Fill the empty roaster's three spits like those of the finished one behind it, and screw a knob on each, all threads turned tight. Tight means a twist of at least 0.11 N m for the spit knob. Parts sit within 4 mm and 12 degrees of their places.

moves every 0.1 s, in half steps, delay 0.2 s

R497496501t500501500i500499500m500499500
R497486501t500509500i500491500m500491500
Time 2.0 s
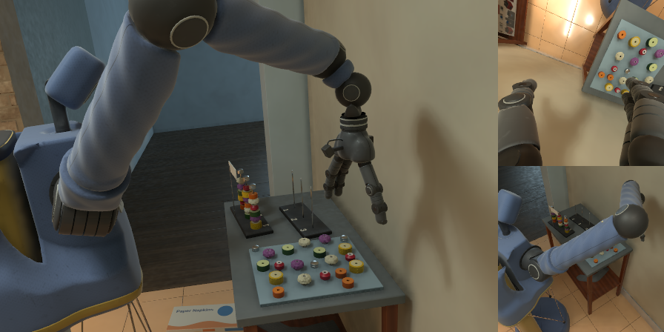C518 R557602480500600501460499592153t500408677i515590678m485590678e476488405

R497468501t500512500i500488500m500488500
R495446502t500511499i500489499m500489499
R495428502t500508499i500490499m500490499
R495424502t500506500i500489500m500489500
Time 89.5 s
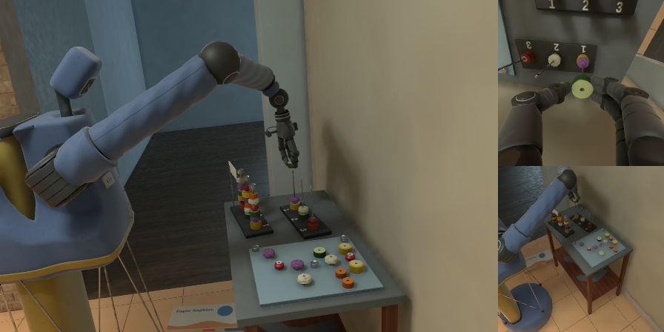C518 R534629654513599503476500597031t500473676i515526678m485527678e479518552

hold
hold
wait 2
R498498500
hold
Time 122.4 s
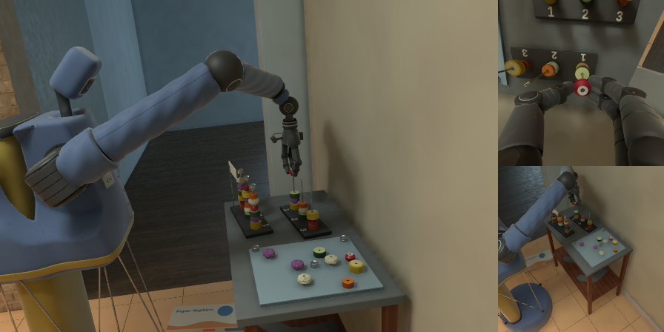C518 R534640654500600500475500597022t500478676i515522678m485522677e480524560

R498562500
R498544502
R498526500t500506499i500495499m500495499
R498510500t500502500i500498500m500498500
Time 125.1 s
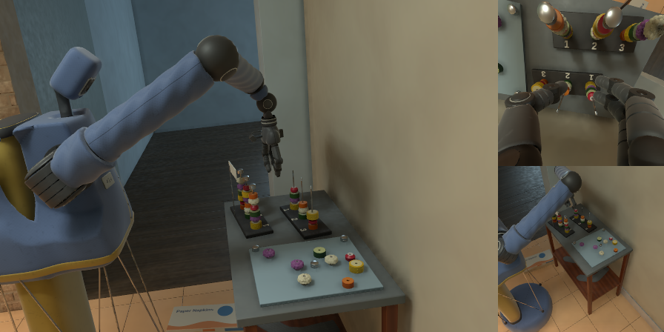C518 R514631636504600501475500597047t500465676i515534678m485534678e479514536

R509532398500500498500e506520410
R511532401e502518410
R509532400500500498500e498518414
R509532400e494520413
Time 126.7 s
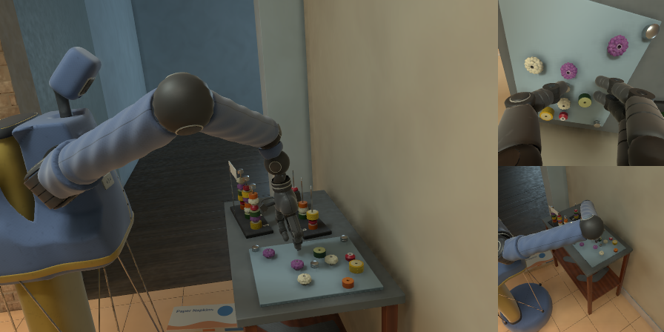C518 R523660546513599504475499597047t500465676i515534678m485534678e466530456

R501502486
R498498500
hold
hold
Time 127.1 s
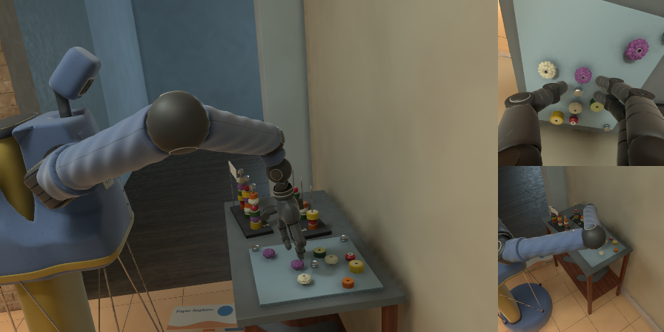C518 R524662539513599503476500597047t500465676i515534678m485534678e464537448

hold
R498518502
R498538504
R498548504
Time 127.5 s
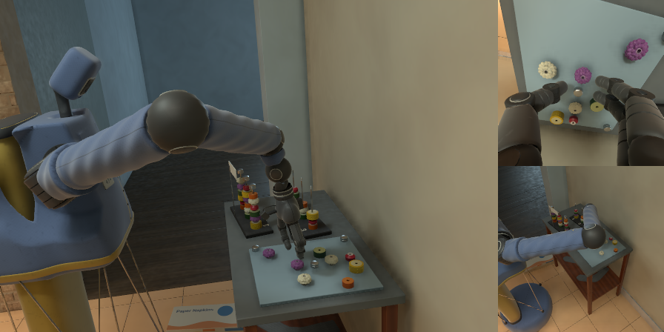C518 R524663539514599503476500597047t500465676i515534678m485534678e464537448

R498546502t500503500i500496500m500497500e512528501
R498536500t500511500i500488500m500489500e508522499
R498522502t500511500e506518498
R498510502t500511500i500488500m500489500e502510496
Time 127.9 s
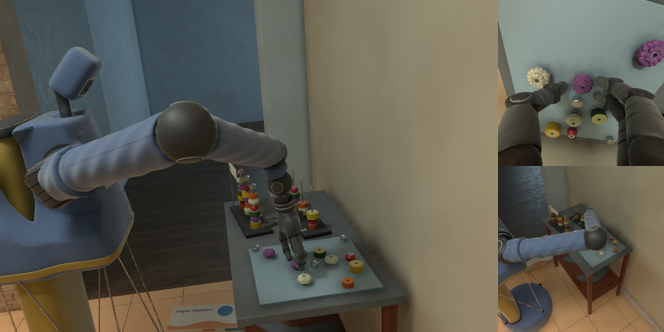C518 R524674540513599503476500597044t500466676i515532678m485532678e467542449

Rt500501500i500500499m500500499
Rt500504498i500499499m500498499
R498500502t500508497i500496498m500496498
Rt500508497m500495499
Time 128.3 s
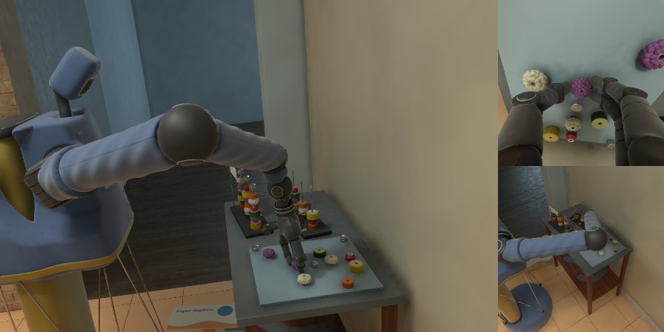C518 R524676540514599503476500597032t500472677i515526678m485527678e468544449

Rt500509497i500493498m500493498
hold
Rt500508498
hold
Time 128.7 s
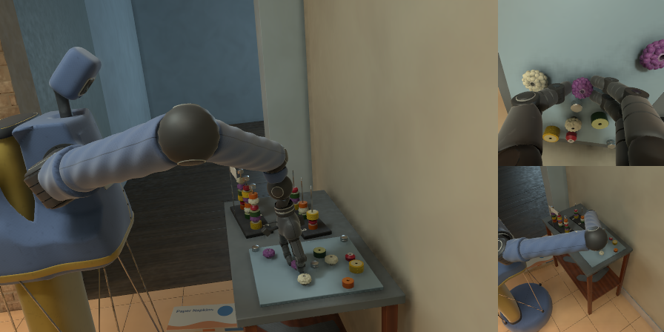C518 R524676540514599503476500597030t500473676i515526678m485526678e468544449

hold
R498474504
R499450508
R502430530
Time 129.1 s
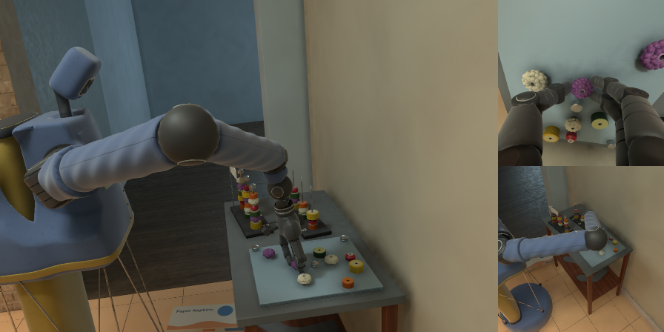C518 R524676540513599503476500597030t500473676i515525678m485526677e468544449

R506424555e508460535
R513434575e520460558
R516446591e531472570
R515452595e531472574
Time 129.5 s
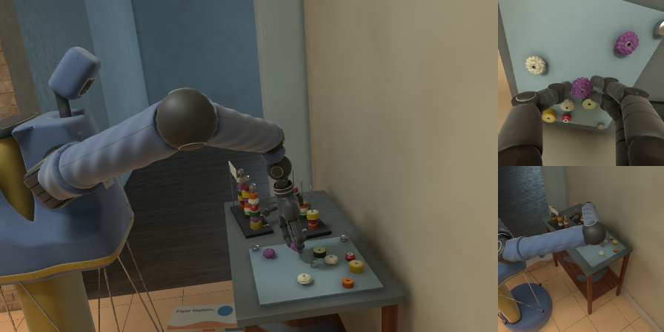C518 R525661548514599503476500597030t500473676i515525678m485526677e468537453

R516452593e527472574
R514450593e525476576
R514450595e523480576
R514452595e521480578
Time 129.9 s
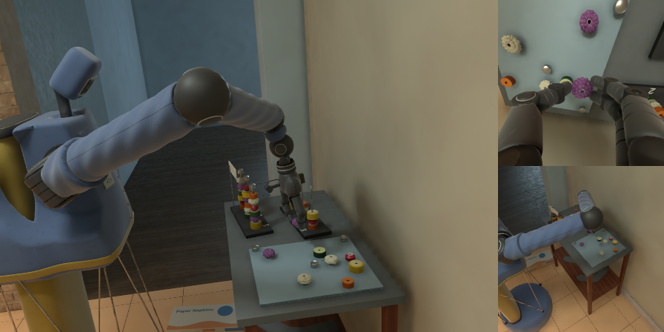C518 R529651568513599503476500597030t500473676i515525678m485526677e474529470

R514452593e519480577
R514450593e515480579
R516452593e512484581
R514452593e510486581
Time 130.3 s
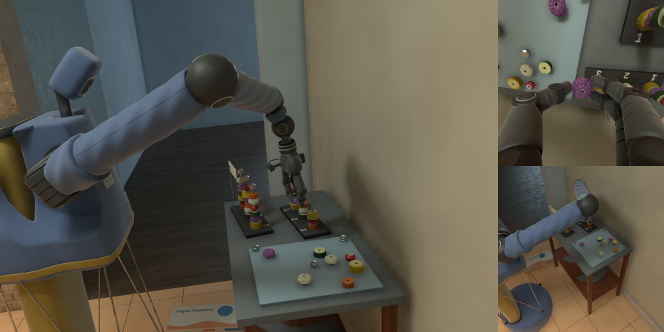C518 R533640589513599503476500597030t500473676i515525678m485526677e478523489

R514452593e508486583
R515458597e506488589
R515468597500500498500e506494591
R512480589e506504583
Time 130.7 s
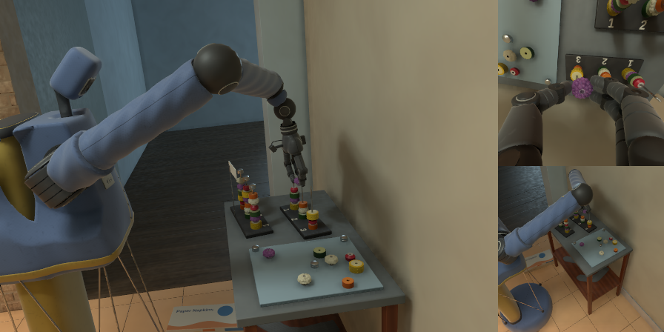C518 R536630610513599503476500597030t500473676i515525678m485526677e480518508

R511494573e507512569
R507508547e509516545
R502514524e509516521
hold
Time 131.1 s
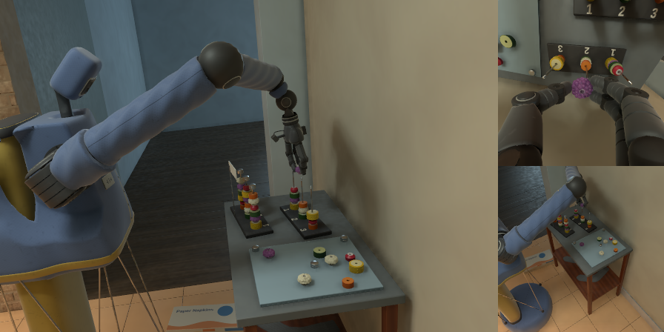C518 R539628628513599503476500597030t500473676i515525678m485526677e481518527

R498500502502500498500
hold
hold
hold
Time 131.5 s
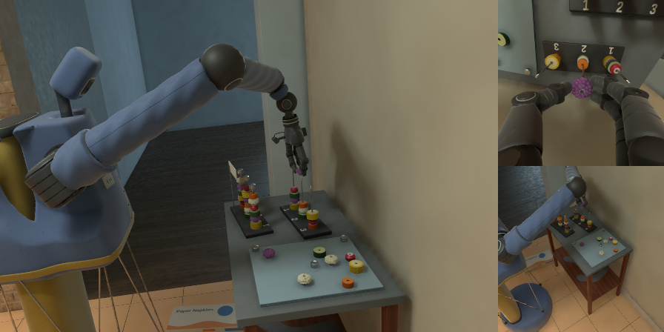C518 R540630630514599504476500597030t500473676i515525678m485526677e482519529

hold
hold
R496508504
R496518506
R498522504
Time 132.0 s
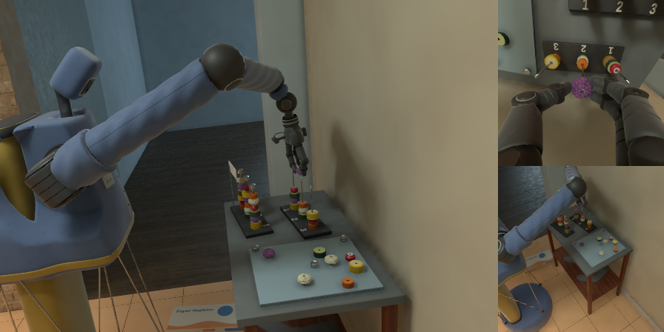C518 R540630630514599504476500597030t500473676i515525678m485526677e482519529

R498520502
R498526502
R498536502
R498556502e515532509
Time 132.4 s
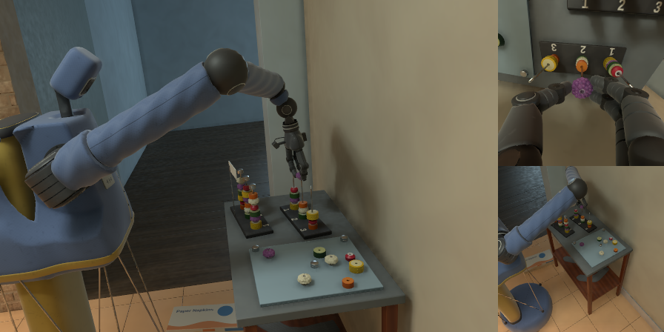C518 R539635630514599504476500597030t500473676i515525678m485526677e484522529

R498574502
R498574502
R498566500500500500500
R498546500
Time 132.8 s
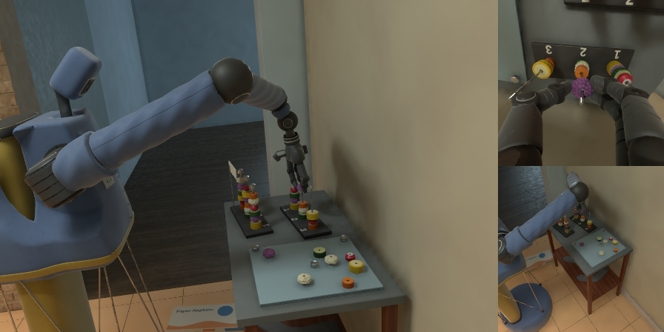C518 R539649630514599504476500597030t500473676i515525678m485526677e487529530

R498528502t500506498i500496499m500495499
R498510502t500502500i500498500m500498500
Rt500499500i500501500m500501500
Rt500498500i500502500m500502500
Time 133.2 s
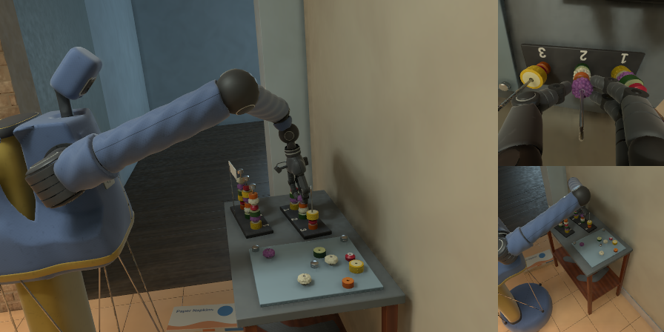C518 R540659630513599504476500597030t500473676i515526678m485526678e490536531

Rt500497500i500503500m500503500
Rt500496500i500504500m500504500
Rt500495500i500505500m500505500
Ri500504500
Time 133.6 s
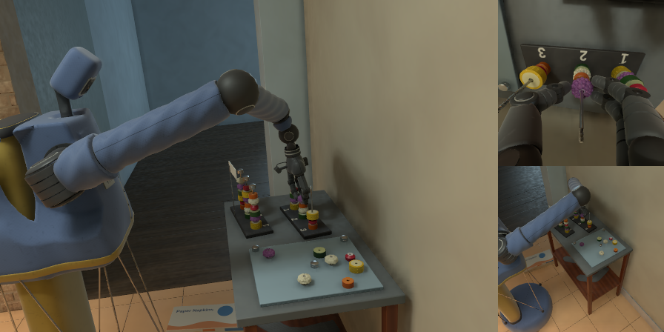C518 R539659630514599504476500597036t500470677i515528678m485529678e490536531

Ri500503500
Rt500499500
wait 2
R494474500
R490448499e488470499
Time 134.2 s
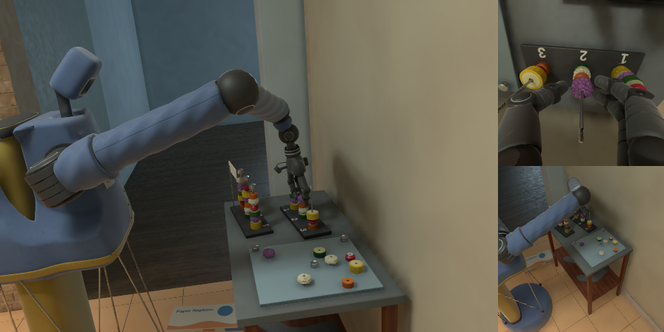C518 R539659630514599504476500597046t500465677i515533678m485533678e490536531

R488422499e482454497
R484406501e478450494
R484396501e476448494
R482396497t500499500i500501500m500501500e474448492
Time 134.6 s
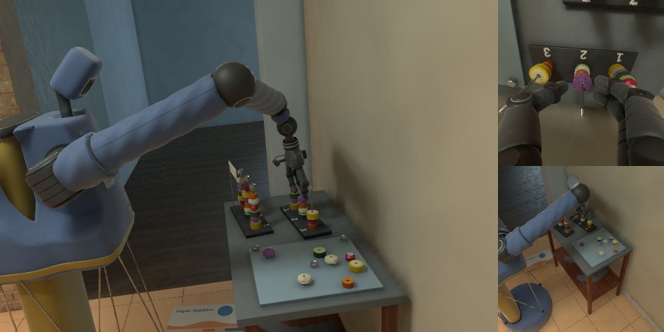C518 R538649630514599504476500597046t500465677i515533678m485533678e487530529

R479406479500502500500e476452476
R473424458500506500500t500499500e468444464
R473462430500508502500e468450448
R476500412498510502500e483480431
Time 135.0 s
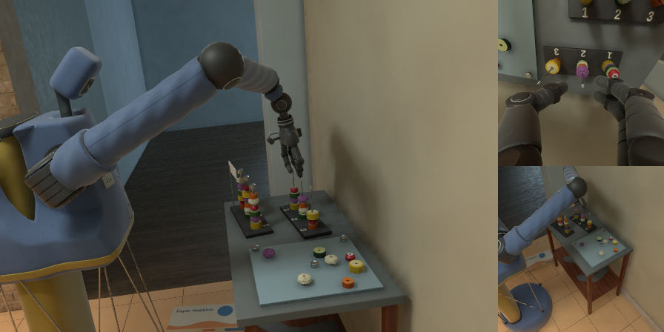C518 R535627627514599504476500597047t500465677i515534678m485534678e481517525

R492532409500512502500e501514426
R510548414500514502500
R518556419498514500500
R517556421498512500500
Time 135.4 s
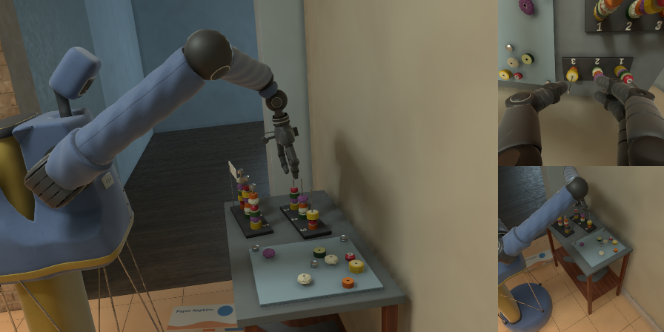C518 R531625609514599503484499599048t500464677i515534678m485534678e476511509

R517556421500512500500
R520556419500512500500
R520556419498512500500
R517556421498512500500
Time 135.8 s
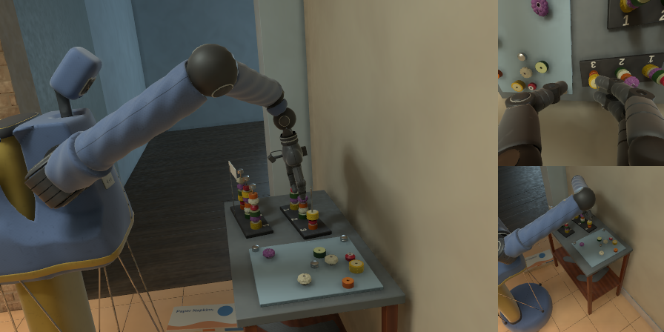C518 R535639591514599501494499600048t500464677i515534678m485534678e478520495

R519556421500510500500
R519554421500510500500
R517548429500510498500
R512540443498508498500e498528466
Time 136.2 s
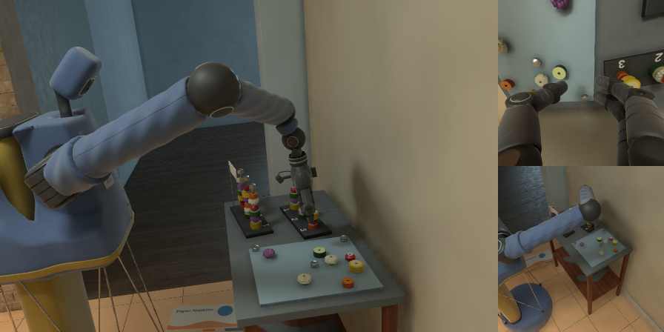C518 R540652572513599500503500600048t500464677i515534678m485534678e479529482

R509526461498506500500e499518480
R506514478500504500500e501514488
R501506490
hold
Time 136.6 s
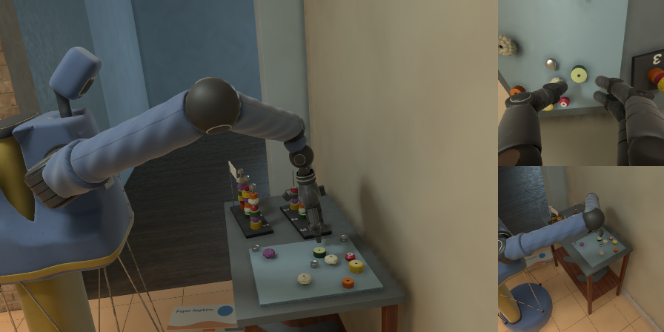C518 R544661559514599499509500600048t500464677i515534678m485534678e478535474

hold
hold
hold
hold
hold
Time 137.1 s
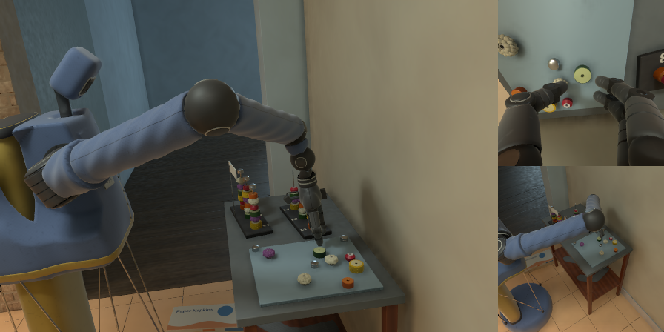C518 R544662558514599499510500599048t500464677i515534678m485534678e478535473

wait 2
R498516502
R498538502
R498550502
R498548502t500504500i500496500m500496500
R498536502t500512500i500488500m500488500
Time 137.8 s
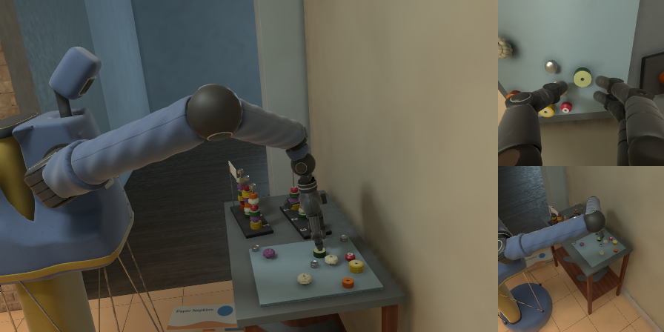C518 R544668558513599499510500599048t500464677i515534678m485534678e479538473

R498522502t500512500i500488500e508514507
R496510502t500512500i500488500m500488500e504504506
Rt500503499i500498499m500500499e502508500
Rt500506497i500497498m500499499
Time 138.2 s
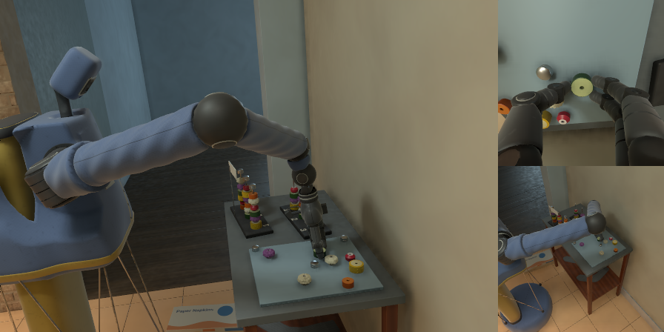C518 R544675558514599499510500599033t500471678i515527679m485526678e481543474

R498504500t500509496i500494497m500496498
hold
Ri500493498m500495498
hold
hold
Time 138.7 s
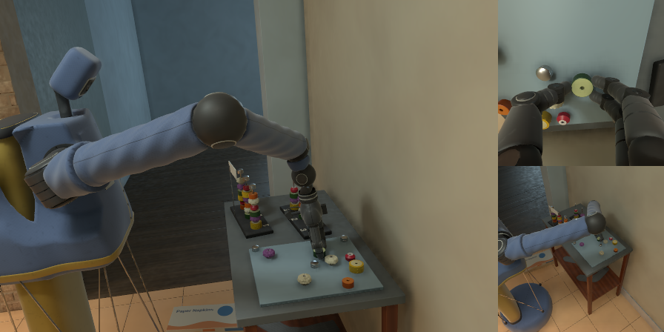C518 R544676558514599499510499599032t500473676i515527678m485526677e481543474

R498476502
R498450506
R498424522498496500500
R497408538498492500500e492452526
R498408556500488500500e495450538
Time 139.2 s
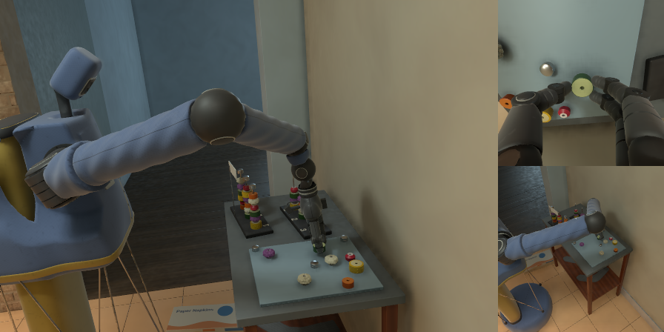C518 R544669558514599499510500600032t500473676i515527678m485526677e480541473

R499414568500486500500e499456546
R501418572500484500500e500460552
R501418572500484500500e500462554
R501420570500484500500e498462554
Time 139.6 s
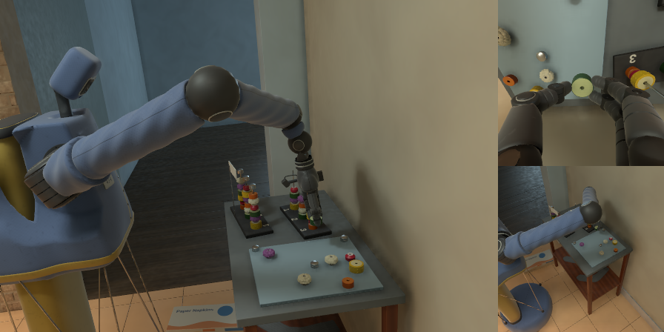C518 R544650571514599500500500600032t500473676i515527678m485526677e479529481

R501420572500484500500
R501426580500484500500
R500442584500484500500
R500464584500484500500e507486571
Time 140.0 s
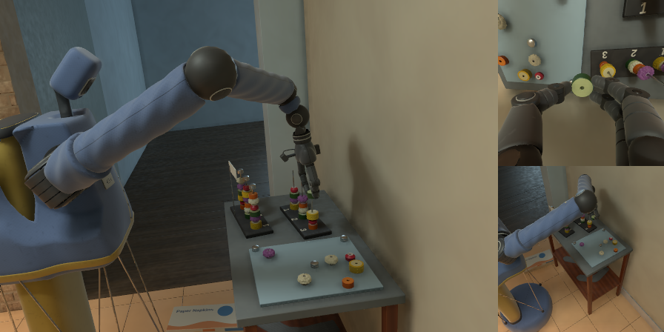C518 R545632587514599502487500599032t500473676i515527678m485526677e478519493

R501488574500488500500e510496565
R501506550500492498500
R498516524
R498510506
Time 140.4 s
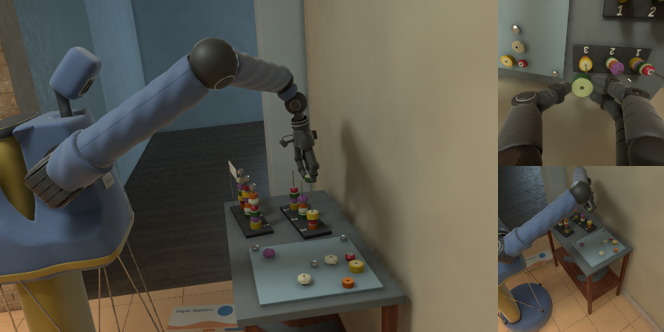C518 R546627604513599503477500597032t500473676i515527678m485526677e478515508

hold
hold
hold
hold
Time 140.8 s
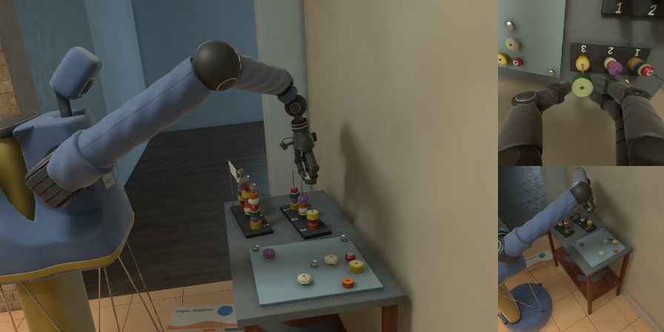C518 R546629606514599504476500597032t500473676i515527678m485526677e480517510

hold
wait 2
R498508502
R500518504
R500522502
